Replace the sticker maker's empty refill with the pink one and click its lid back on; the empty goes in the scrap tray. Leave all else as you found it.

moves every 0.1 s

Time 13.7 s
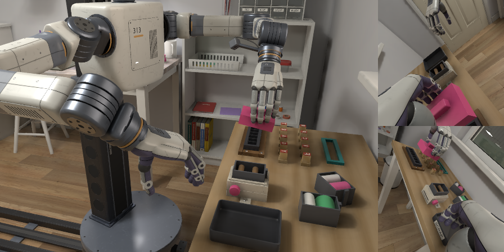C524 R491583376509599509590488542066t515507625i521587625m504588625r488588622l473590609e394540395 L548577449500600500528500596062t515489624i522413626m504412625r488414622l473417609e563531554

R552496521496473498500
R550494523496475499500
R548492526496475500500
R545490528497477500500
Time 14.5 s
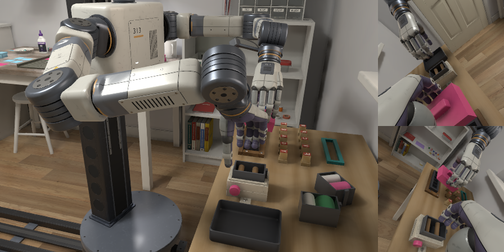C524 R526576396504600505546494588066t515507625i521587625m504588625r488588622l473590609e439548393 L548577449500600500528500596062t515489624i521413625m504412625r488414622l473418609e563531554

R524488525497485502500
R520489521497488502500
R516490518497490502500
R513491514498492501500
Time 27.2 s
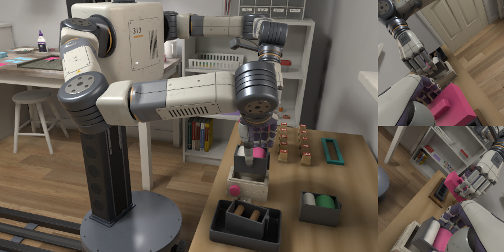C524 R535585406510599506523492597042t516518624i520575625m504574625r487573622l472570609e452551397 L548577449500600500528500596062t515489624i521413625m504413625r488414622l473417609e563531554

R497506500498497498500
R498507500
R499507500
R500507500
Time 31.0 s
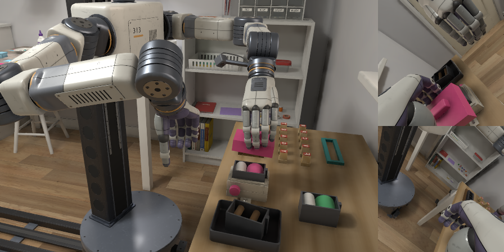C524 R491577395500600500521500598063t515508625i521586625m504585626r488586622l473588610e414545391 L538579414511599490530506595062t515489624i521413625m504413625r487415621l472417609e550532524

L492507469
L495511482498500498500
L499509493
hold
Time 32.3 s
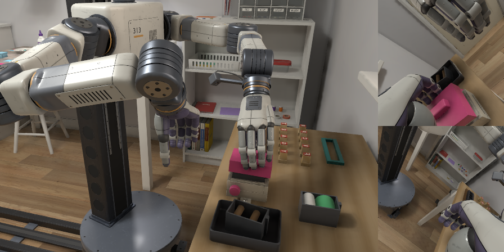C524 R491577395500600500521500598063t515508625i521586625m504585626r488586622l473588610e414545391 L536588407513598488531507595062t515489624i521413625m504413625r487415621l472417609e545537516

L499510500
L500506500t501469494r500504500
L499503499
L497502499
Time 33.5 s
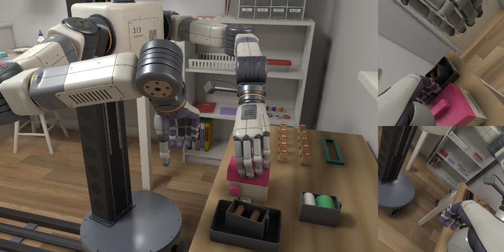C524 R491577396500600500521500598063t515508625i521586625m504585626r488586622l473588610e414545391 L535592406518598491531503595062t514489624i521413625m504413625r487415621l472417609e542538514

L500512500
L500514501
L501514500t503468494r501504500
L501513500
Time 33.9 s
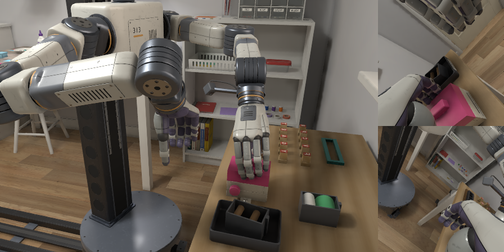C524 R491577396500600500521500598063t515508625i521586625m504585626r488586622l473588610e414545391 L535592406519598491530503595062t513490624i521413625m504413625r487415621l472417609e542538514

L501509500e499508499
L501505500e500507502
L501501500e500505500
L500498500
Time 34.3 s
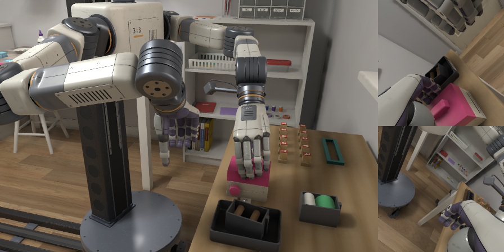C524 R491577396500600500521500598063t515508625i521586625m504585626r488586622l473588610e414545391 L535592406518598492531502595062t514490624i521413625m504413625r487415621l472417609e542540514

L500497500
L500496501
hold
hold
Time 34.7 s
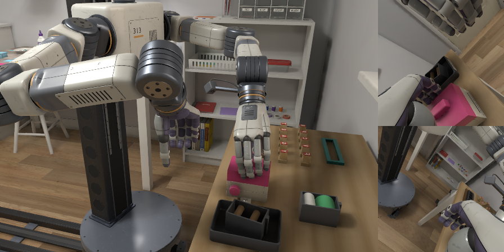C524 R491577395500600500521500598063t515508625i521586625m504585626r488586622l473588610e414545391 L535592406518598492531502595062t515489624i521413625m504412625r487416621l472417609e542540514

hold
L500499500t500484499i500509500m500505500r500502500
L500500500t499500500i500501500m500501500r500499500
Lt500502500i500498500m500498500r500497500l500498500
L500499501t500503500i500496500m500496500r500495500l500496500
L500491501t500512499i500490500m500490500r500489500l500488498
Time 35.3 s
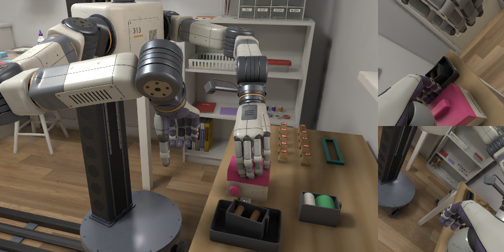C524 R491577395500600500521500598063t515508625i521586625m504585626r488586622l473588610e414545391 L535592406518598492531502595067t515492624i522410625m504410625r487413621l472415609e542540514

L500479501t500515499i499490500m500489500r500489500l500487496
L501464503501499502500t500510500i500495500m500495500l500491497
L503453505502499505500t500502500i500501500
L505451510504499510500i500502500m500502500
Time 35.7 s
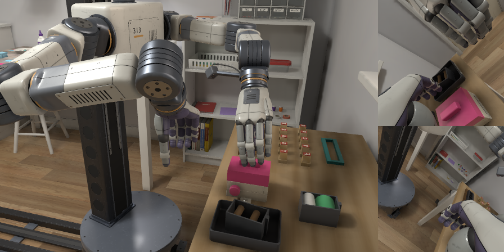C524 R491577395500600500521500598063t515508625i521586625m504585626r488586622l473588610e414545391 L535583407517598493530502595090t515506624i521401625m504401626r487403621l472402606e543534515

Re501500500 L507457513505498513500e503477504
L507470512505498512500e503478505
L506479508504499509500e500482501
L502490504
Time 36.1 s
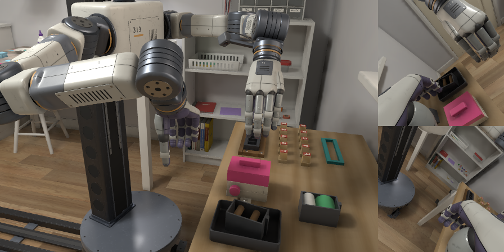C524 R491577395500600500521500598063t515508625i521586625m504585626r488586622l473588610e414544391 L537567412502600499528501596086t515504624i521403625m504403626r487403621l472402606e544527516

L501497502
hold
hold
hold
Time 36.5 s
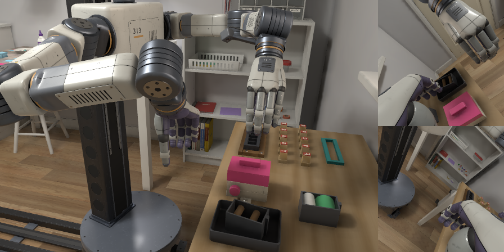C524 R491577395500600500521500598063t515508625i521586625m504585626r488586622l473588610e414545391 L537566412500600500528500596086t515504624i521403625m504403626r487403621l472402606e544526516

hold
hold
hold
hold
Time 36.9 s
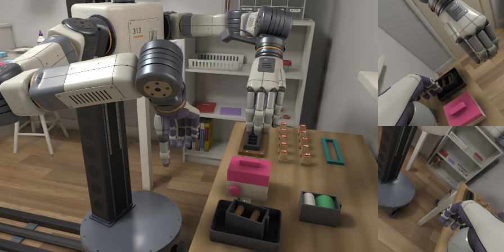C524 R491577395500600500521500598063t515508625i521586625m504585626r488586622l473588610e414545391 L537566412500600500528500596086t515504624i521403625m504403626r487403621l472402606e544526516

hold
hold
hold
hold
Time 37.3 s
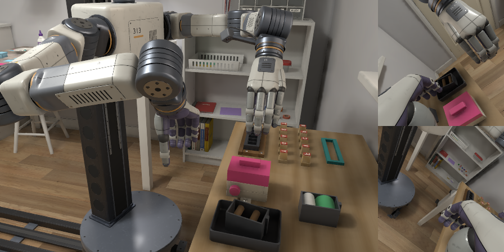C524 R491577395500600500521500598063t515508625i521586625m504585626r488586622l473588610e414545391 L537566412500600500528500596086t515504624i521403625m504403626r487403621l472402606e544526516

done
